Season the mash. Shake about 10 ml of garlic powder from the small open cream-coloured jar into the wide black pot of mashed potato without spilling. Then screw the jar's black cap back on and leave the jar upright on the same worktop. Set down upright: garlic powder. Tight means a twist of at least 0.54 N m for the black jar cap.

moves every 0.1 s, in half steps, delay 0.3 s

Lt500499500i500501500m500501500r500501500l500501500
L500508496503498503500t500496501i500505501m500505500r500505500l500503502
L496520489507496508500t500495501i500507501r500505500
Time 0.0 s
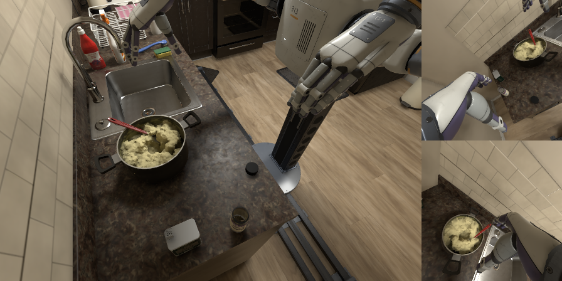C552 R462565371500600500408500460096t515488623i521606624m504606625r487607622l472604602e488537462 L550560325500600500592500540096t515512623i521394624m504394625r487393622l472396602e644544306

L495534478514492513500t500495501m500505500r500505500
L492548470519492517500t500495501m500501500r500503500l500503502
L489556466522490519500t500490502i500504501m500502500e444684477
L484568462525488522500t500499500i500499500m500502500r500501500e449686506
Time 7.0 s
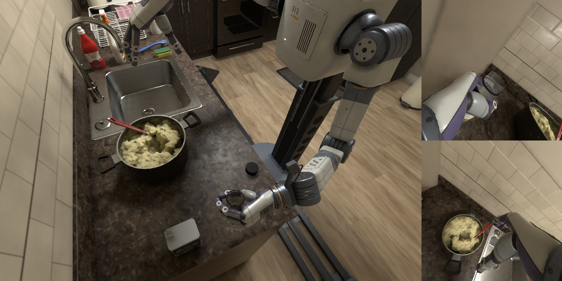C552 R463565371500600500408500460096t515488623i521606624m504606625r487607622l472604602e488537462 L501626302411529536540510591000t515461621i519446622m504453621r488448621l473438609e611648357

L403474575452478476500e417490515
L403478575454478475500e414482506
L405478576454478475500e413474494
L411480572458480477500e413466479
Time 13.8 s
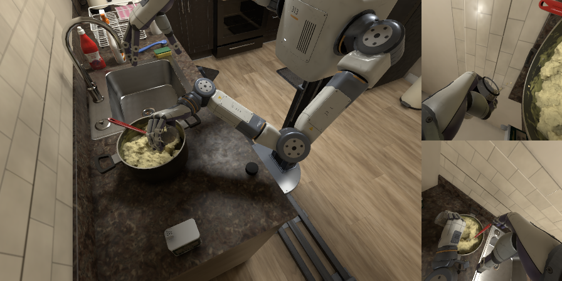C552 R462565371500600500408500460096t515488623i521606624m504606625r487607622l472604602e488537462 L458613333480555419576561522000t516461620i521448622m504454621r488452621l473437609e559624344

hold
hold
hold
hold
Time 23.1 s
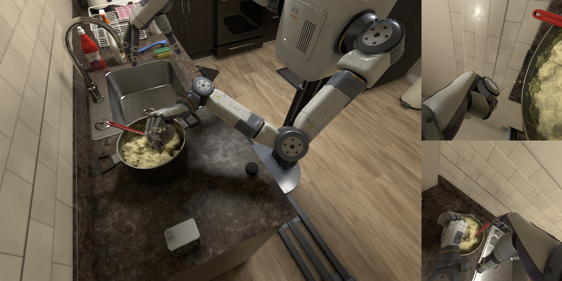C552 R462565371500600500408500460096t515488623i521606624m504606625r487607622l472604602e488537462 L457612334481554418578559521000t516461620i521448622m504454621r488452621l473437609e558624344

hold
hold
hold
hold
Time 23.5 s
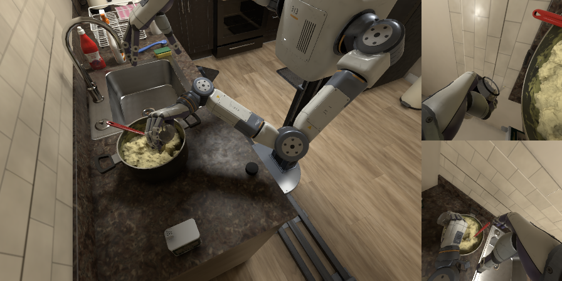C552 R462565371500600500408500460096t515488623i521606624m504606625r487607622l472604602e488537462 L458612334481554418578559521000t516461620i521448622m504454621r488452621l473437609e558624344

hold
hold
hold
hold
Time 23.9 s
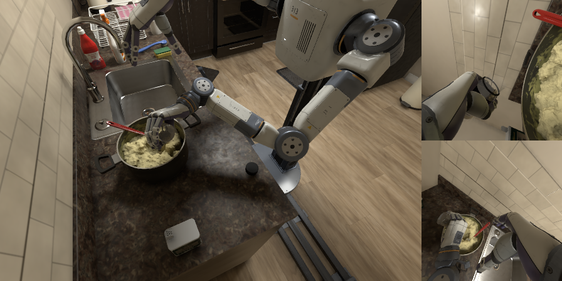C552 R462565371500600500408500460096t515488623i521606624m504606625r487607622l472604602e488537462 L458612334481554418578559521000t516461620i521448622m504454621r488452621l473437609e558624344

hold
Ri501500500r500487501l500497502
Ri502500500m501500500r500460494l502476507
Ri502500500m502500500r502440468l506444494
Rm502500500r503451451l507440465
Rr502478455l504464454
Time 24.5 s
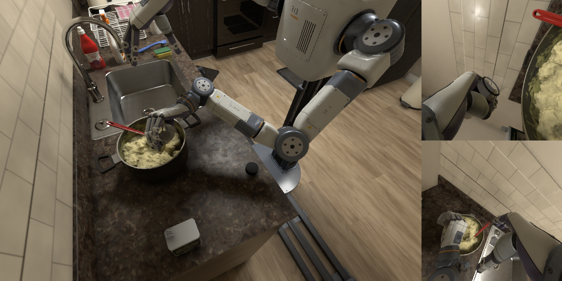C552 R462565371500600500408500460096t515488623i521606624m504606625r487603622l472604603e488537462 L458612334481554418578559521000t516461620i521448622m504454621r488452621l473437609e558624344

Rr501496477l501493468
Rr500500492l500501487
Rt500502501i500497501m500498500r500500497l501501495
Rt500510501i500492501m500490500 L501500498503500503500
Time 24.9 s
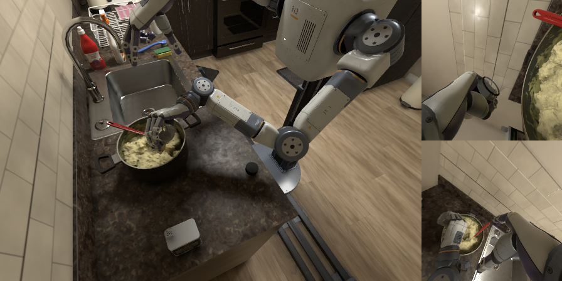C552 R462565371500600500408500460096t515488623i523606624m506606625r490540571l478537568e488537462 L458612334481554418578559521000t516461620i521448622m504454621r488452621l473437609e558624344

Rm500495500 L501500498507500508500
Ri501495500m500495500 L503504497515500515500
Rt500504501m500497500l500500499 L503506497525500522500
Rt500500501i500499500 L505508494533500530500e521516498
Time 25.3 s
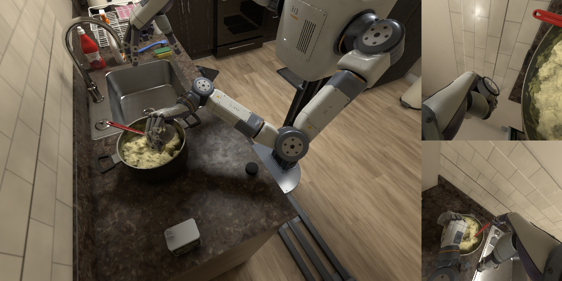C552 R462565371500600500408500460090t515494624i523599626m506600625r490540566l479539560e488537462 L458612334480554418577560521000t516461620i521448622m504454621r488452621l473437609e559624344

L505508494535500533500
Rt500499500 L508508493536500536500
Rt500500499 L507506494538500537500
L507504494538500537500
